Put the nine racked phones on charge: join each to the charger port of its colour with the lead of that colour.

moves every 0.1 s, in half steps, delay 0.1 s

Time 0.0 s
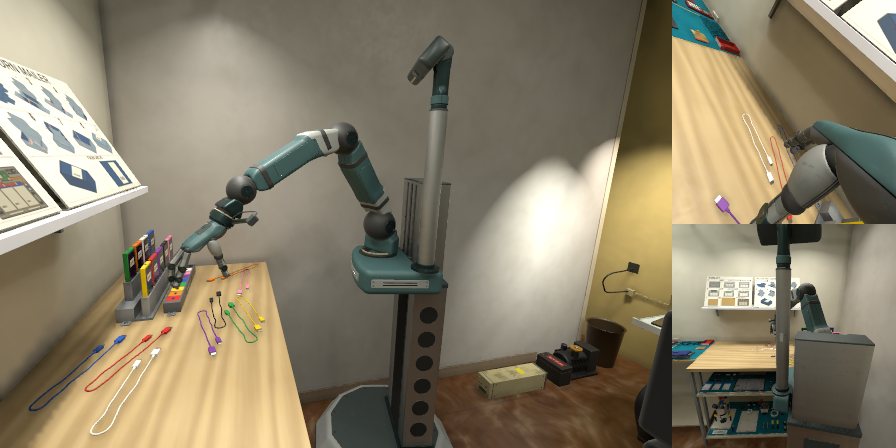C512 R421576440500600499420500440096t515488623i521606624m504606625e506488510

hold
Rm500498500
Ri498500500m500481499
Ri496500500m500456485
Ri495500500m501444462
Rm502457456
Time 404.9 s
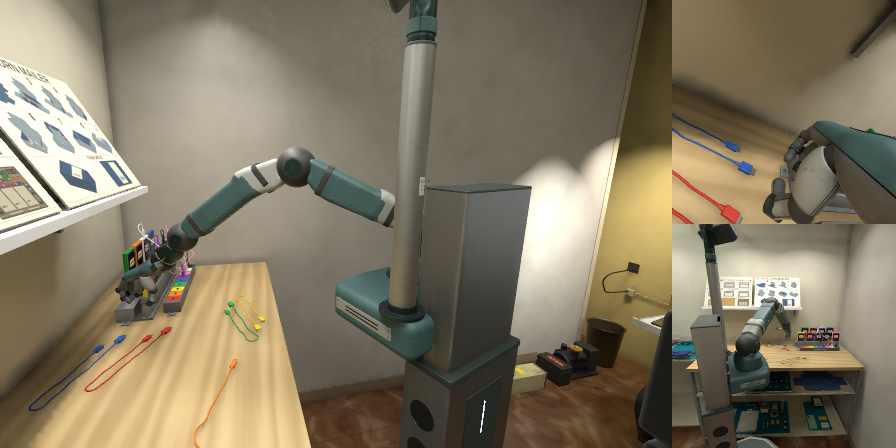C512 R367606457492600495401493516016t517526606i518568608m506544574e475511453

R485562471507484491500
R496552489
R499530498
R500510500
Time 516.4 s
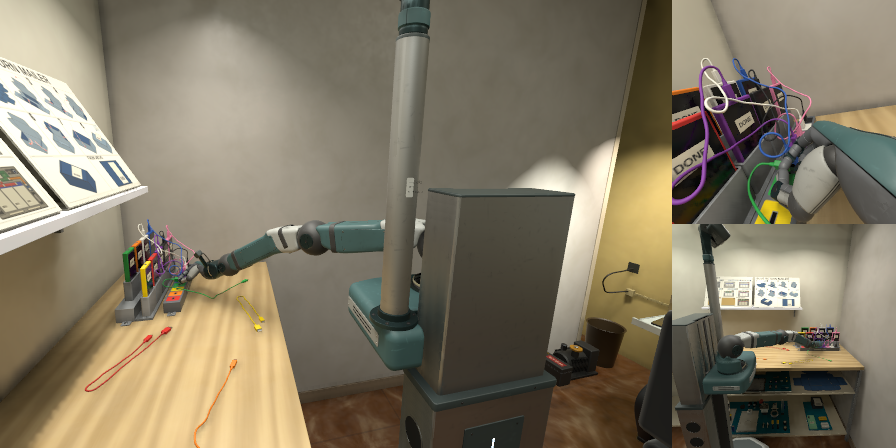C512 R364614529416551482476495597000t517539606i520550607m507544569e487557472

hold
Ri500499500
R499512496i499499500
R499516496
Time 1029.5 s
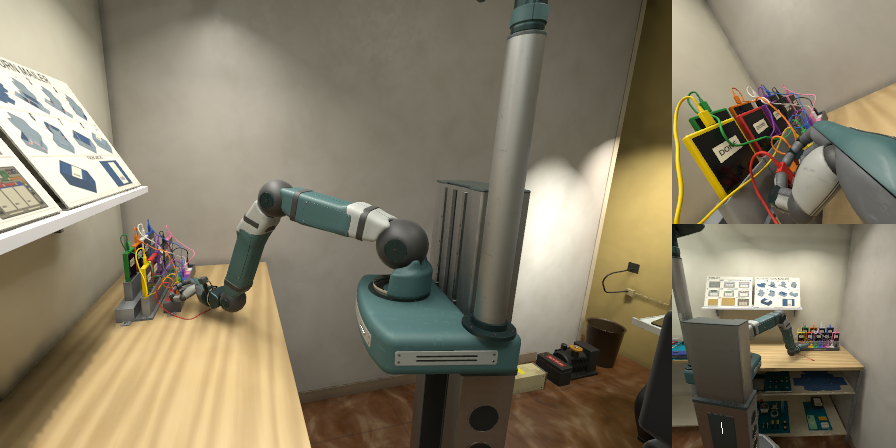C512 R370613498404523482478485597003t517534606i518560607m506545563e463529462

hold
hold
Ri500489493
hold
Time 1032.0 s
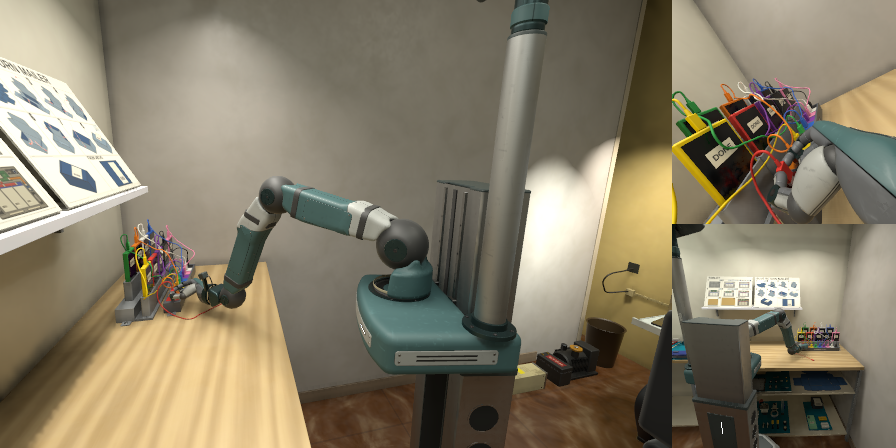C512 R370613498405524481479495598003t518534606i518560607m506545563e464527462

R499504498501498491500t499509497i502489493
R499504498503498484500t499507498i502490494
R502502499507498481500t499506498i502491495
R502504499506496479500i502492495
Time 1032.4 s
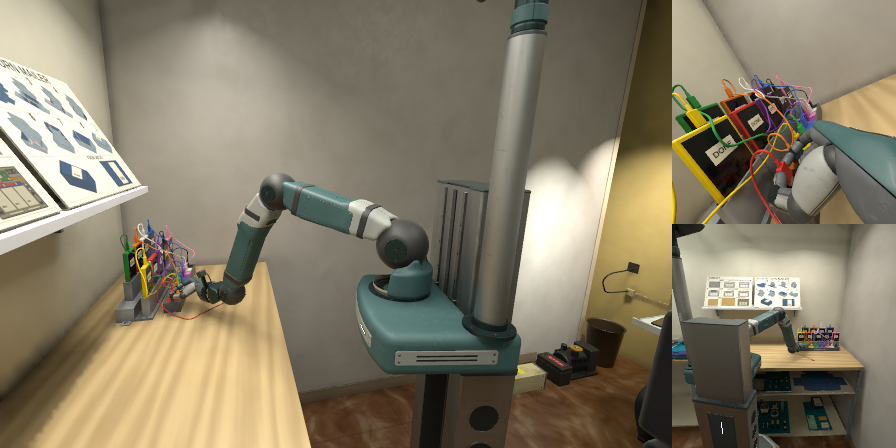C512 R371613498407531481478495597004t518534607i518560607m506545563e464525462

R502504499505496484500t499506498
R502504499505498488500t499505498i501493496
hold
hold
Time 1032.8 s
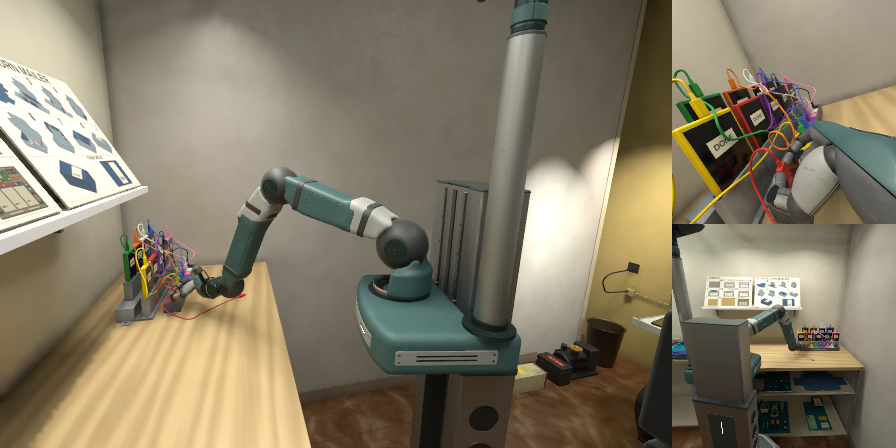C512 R371614498411541480476494597004t518533607i519560607m506545563e465521462

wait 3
Rt499511495i502489494m500500501
Rt500518490i503484489m500500502
Rt501521488i504481487m500500501
hold
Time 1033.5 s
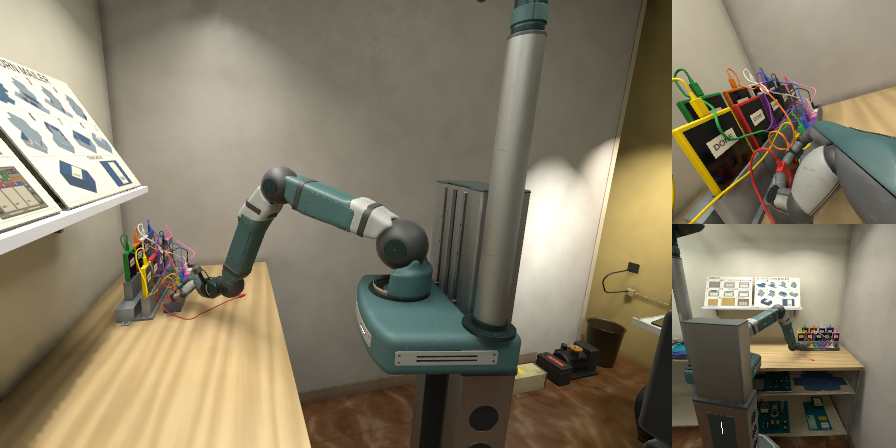C512 R371614498411541480476493597004t519533607i519559607m506545563e466521462

Rm500500499
hold
hold
R499506498
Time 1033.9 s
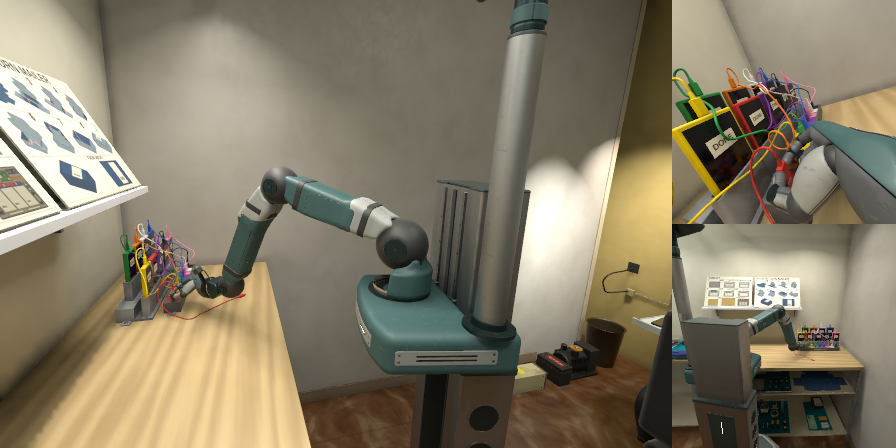C512 R371614499411541480476493597003t519534607i519559607m506545563e466521462

R499508498
R499512498501498497500
R499514496
R499516496
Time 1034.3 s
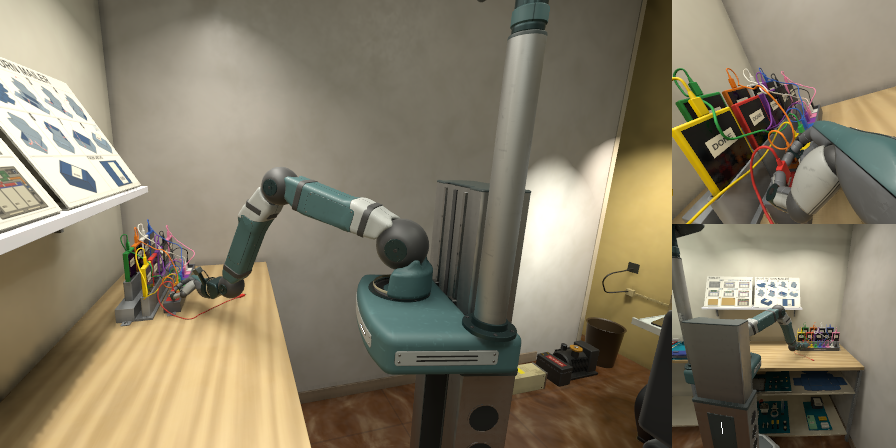C512 R371614499411541481476492597003t520534607i519559607m506545563e465521462

R497518497
R497520497
R496522495
R496522495499498498500
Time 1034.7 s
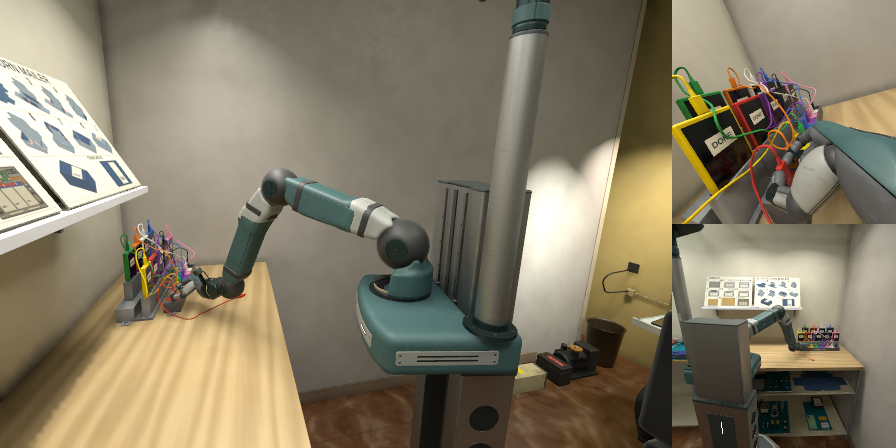C512 R371614499411542481475492597003t520534607i519559607m506545563e465522462

Rt500521487i503482489
hold
R496516495
hold
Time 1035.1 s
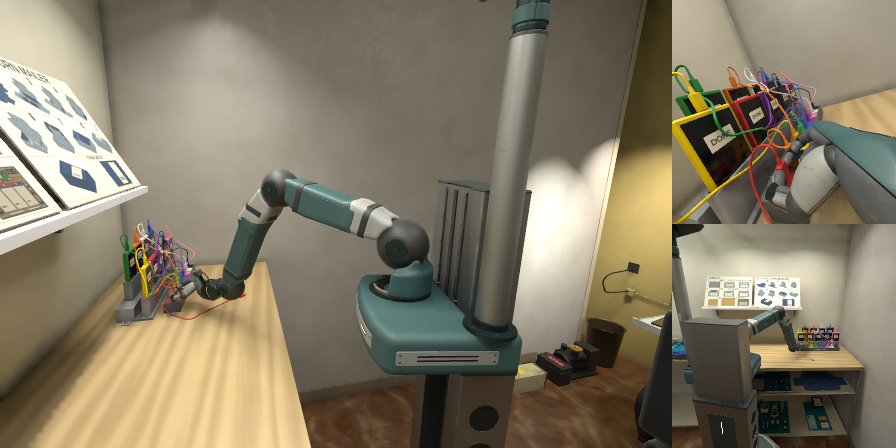C512 R371615499411542481475491596003t521534607i519559607m506545563e465523462

hold
R497508497497500497500
R497502497
R497498499
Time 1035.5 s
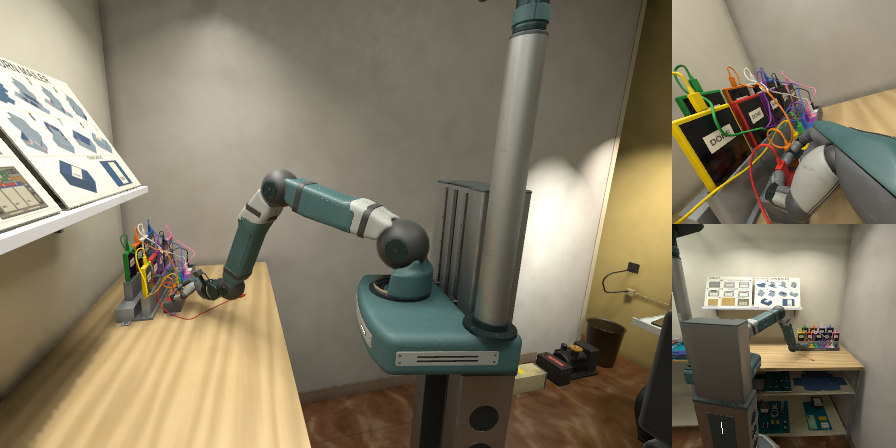C512 R371615499411542481475491597003t521534607i519559607m506545563e465522462

R497494499t499516490i502486492
Rt500506497i501495497
Rt500499500i500501500
Rt500497501i498504500
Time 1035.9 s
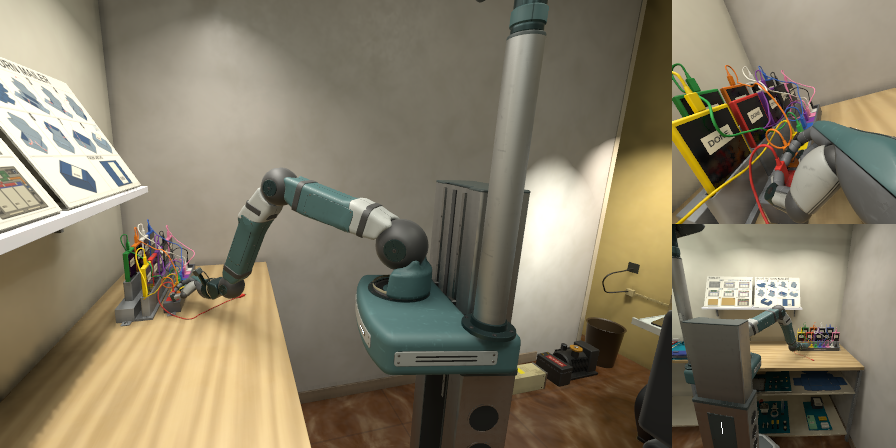C512 R371615500412543481476492597004t521532608i520558608m506545563e466521462

Rt500497500i499505500
hold
Ri499503500
Rt500500499i499503500
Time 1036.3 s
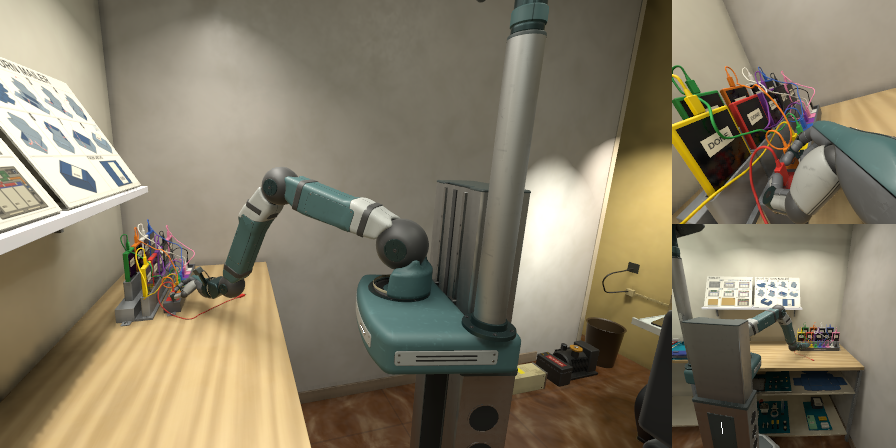C512 R371615500412543481476493597009t521529608i519561607m506545563e466521462

R500496500t499496499i499507500m500500502
R514484504500502500500t497496499i498508500m500499505
R530472509500504500500m500500506
R544466513503504497500i499502500m500500506
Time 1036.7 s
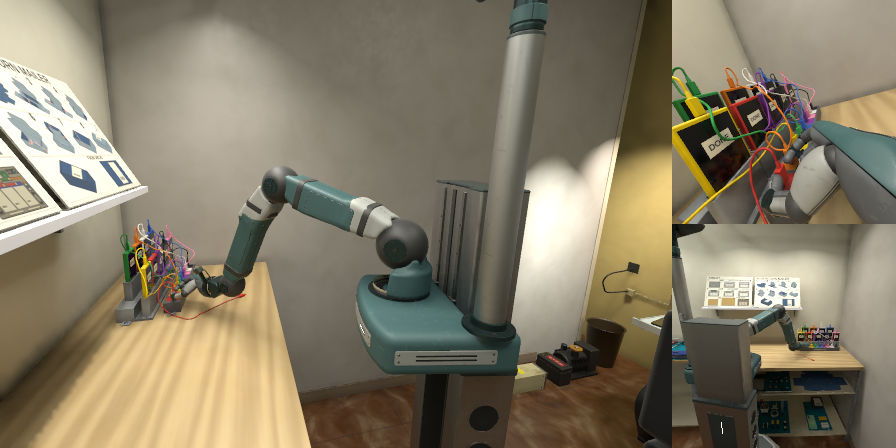C512 R373612500411543482476493597016t519526607i517569607m506544566e467517463

R550466518508504491500t498501499i500499500m500499507
R553472523515500481500t499506498i501496499m500499504
R555478529521496468500t499502500i500496501m500499503
R553484534525492461500t500506499i501495499m500501500
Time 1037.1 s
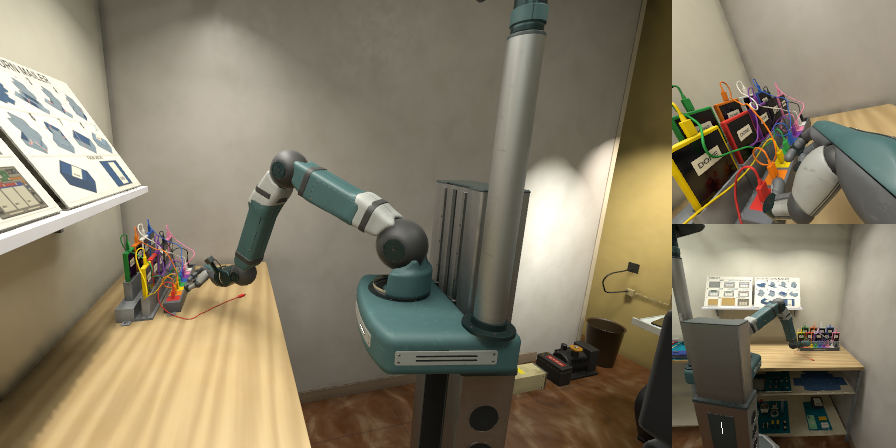C512 R383607504415550486477488597014t517527606i517569607m506543573e472509463

R546490534526488456500t500498501i500500501m500500501
R544494532524486457500t501505499i501495498m500500499
R546494532524484457500t500498501i500501501m500500501
R546494532522482455500
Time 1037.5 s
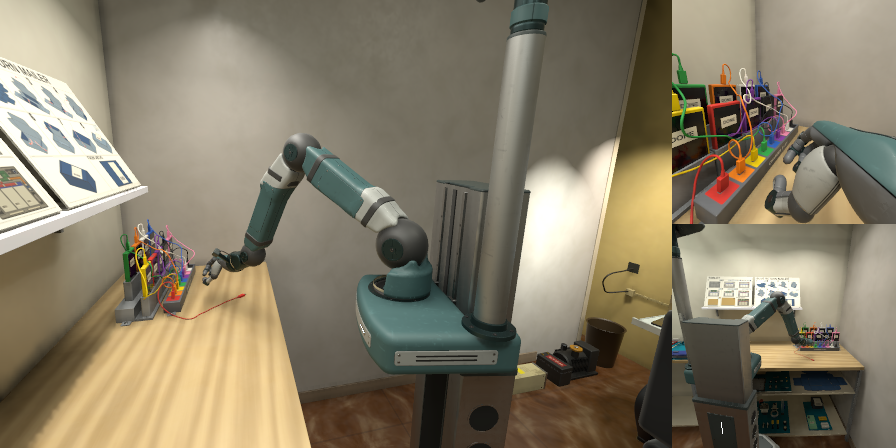C512 R394605511435575492465479591010t517529606i518565607m506543573e480499464

R545494530520480456500
R546496527520478456500
R546496527518476457500t500499500
R546496527516474457500
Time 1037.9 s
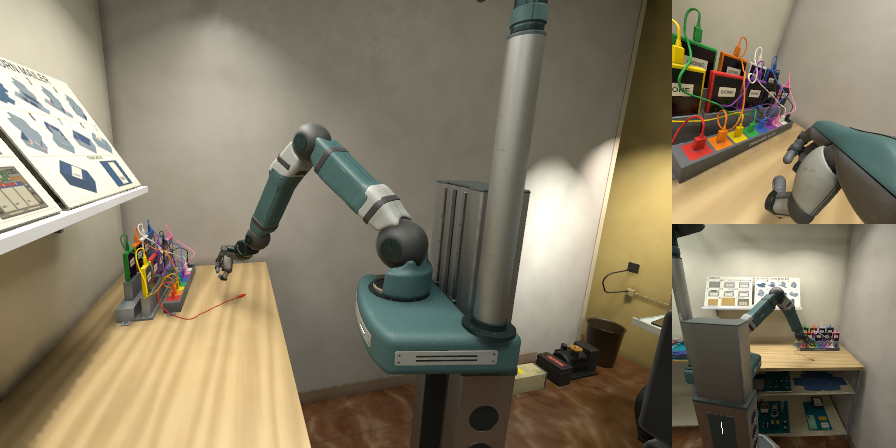C512 R407605518467594499443481580011t517528607i518566608m506544574e487492465

R548498525515472460500
R542500520511474463500
R537504518509476468500
R524520511504484480500
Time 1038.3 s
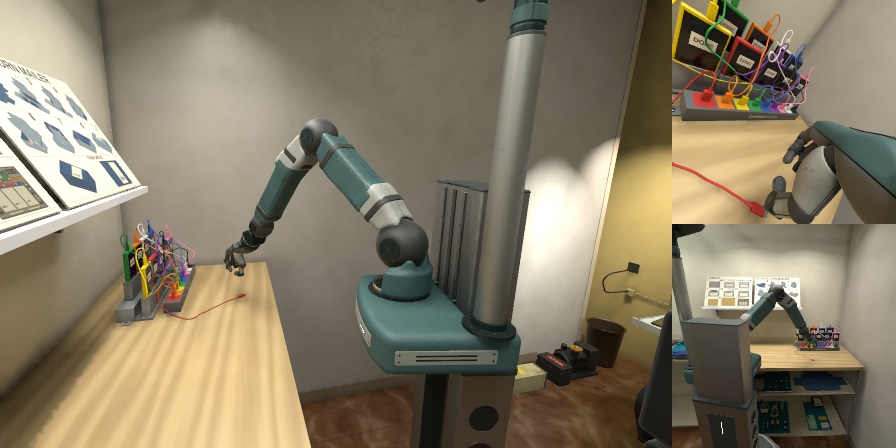C512 R417605523495600504424493565012t517528607i518566608m506544574e491490466

R511530507501492491500
R503524503
hold
hold
